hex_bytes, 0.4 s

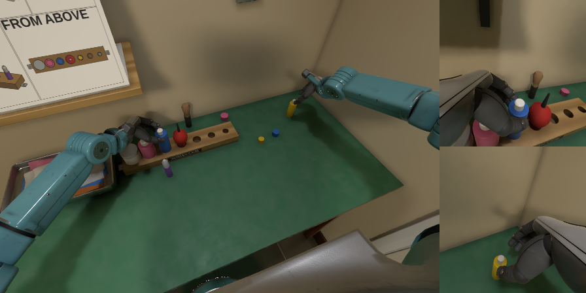R 303 506 619, -39 88 26, 57 0 82, 43, tips 15 18 124, 21 76 125, 4 76 125. L -193 501 431, 68 69 25, 38 -4 -92, 32, tips 17 -21 124, 22 -67 126, 4 -68 125. Base. Head -20 53. Camera 1365, 0 80 61, 100 0 0

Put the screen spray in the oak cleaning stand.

8008008008008008008C28008008008008008008008008007B780A84C800800800D37800800800800800800800800800800800800800800
